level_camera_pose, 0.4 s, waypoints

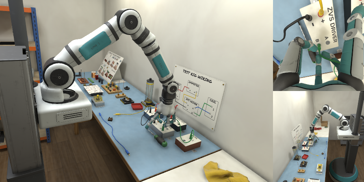R 199 583 982, -2 100 9, 73 8 -68, 18, tips 0 -18 133, 109 -35 133, 10 13 133, -9 13 132, -110 -36 131. Base. Camera 665, 2 36 93, 100 -7 0
R550646495498600509573508432018t500500500i500500500m500500500r500500500l500500500 B500500500

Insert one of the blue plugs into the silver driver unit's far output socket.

R544628494499600504574504433045t500486500i503499497m509513500r491512500l497499498
